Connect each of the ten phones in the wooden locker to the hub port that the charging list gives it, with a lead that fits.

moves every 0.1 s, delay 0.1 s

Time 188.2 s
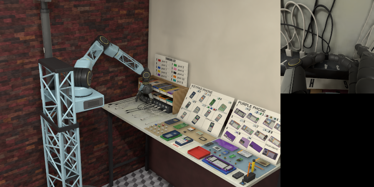C520 R516761902505599513428495569010t500481659i530595676m500514661r470594677e422627862

Rr500501500
Rr500500501
R499500499500501499500
R494503496499503495500t500499500r500500501
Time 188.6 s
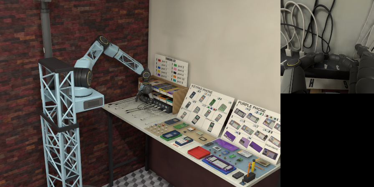C520 R516761902506599513428495569014t500479658i530595676m500517661r470595677e421627862

R490505494498504492500t500502499i500530481m500497499r500529480
R490504494498504493500t500506499m500495499r500529480
Rt500506500
Rt500501500i500506495m500498499r500508494
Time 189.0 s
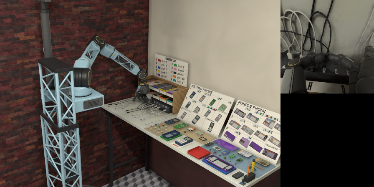C520 R513762900514598511431502572007t500483658i530623659m500513660r470622659e413628864

Rt500503498i500499501m500494497r500498502
Rt500501500i500501499m500500501r500501499
R500500500t500499500i500501499m500500501r500501499
Rt500502499i500499500m500497499r500499501
